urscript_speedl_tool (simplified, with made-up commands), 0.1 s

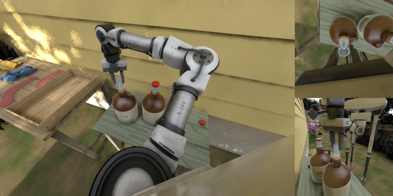R -157 347 429, 2 100 -9, 99 0 14, 34. Camera 687, 0 75 66, 100 0 0

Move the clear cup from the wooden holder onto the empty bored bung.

speedl(in_tool([0.003, -0.001, 0.030, 0.00, 0.00, 0.00]), a=5)
rq_move(181)
